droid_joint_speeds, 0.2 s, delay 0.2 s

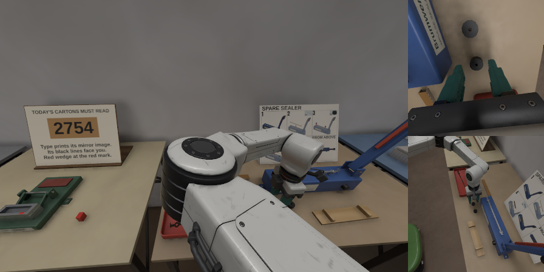R joints -32 90 104 97 -88 -76 -149, 772 -133 51, 0 0 -100, -99 10 0, 42. Torso joints 347. Base. Camera 530 180 509, 83 -14 -54, -17 -99 0

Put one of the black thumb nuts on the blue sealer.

[0.01, 0.01, 0.04, -0.01, -0.01, 0.05, -0.01, 0.55, -0.015, 0.000, 0.000, 0.00]
